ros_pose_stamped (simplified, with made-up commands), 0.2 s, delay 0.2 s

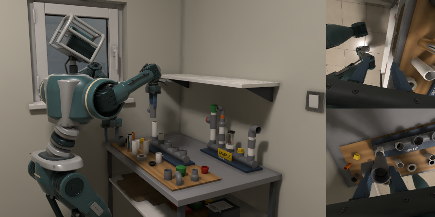R 557 16 282, 0 0 -100, -29 -96 0, 38. L 279 60 112, 0 1 -100, 93 -37 0, 47. Base. Camera -699 -1314 568, 70 69 -17, 70 -71 1
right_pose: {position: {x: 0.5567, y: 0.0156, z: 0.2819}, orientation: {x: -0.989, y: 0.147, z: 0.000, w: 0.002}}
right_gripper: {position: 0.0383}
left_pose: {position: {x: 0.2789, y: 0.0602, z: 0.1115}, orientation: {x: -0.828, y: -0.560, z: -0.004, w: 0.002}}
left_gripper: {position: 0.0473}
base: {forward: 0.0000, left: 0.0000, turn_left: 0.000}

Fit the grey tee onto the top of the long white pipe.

right_pose: {position: {x: 0.5611, y: 0.0146, z: 0.2756}, orientation: {x: -0.990, y: 0.144, z: -0.001, w: 0.003}}
right_gripper: {position: 0.0002}
